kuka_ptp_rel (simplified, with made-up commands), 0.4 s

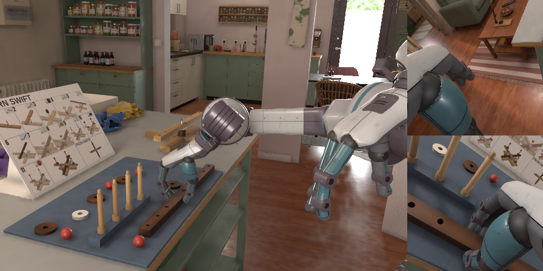R joints 100 65 -55 127 49 -110 93, 665 -363 881, -1 0 -100, 68 -73 0, 30, tips 21 33 153, 34 85 154, 9 84 154. L joints 145 54 -74 132 82 -98 77, 585 138 1089, 0 0 -100, -100 0 0, 119, tips 21 14 152, 30 -130 154, 6 -130 154. Torso joints 272. Base. Camera 1025 494 1331, -43 -86 -28, -90 44 3

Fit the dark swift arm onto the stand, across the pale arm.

R: PTP_REL {A1 -0.05, A2 0.03, A3 -0.03, A4 -0.04, A5 -0.03, A6 0.09, A7 -0.02}
R: GRIP(12.7)
R: SET_thumb({thumb_x 0.7, thumb_y 7.5, thumb_z -2.2})
R: SET_index({index_x 0.0, index_y -3.6, index_z 0.0})
R: SET_middle({middle_x -0.4, middle_y -3.3, middle_z -0.5})
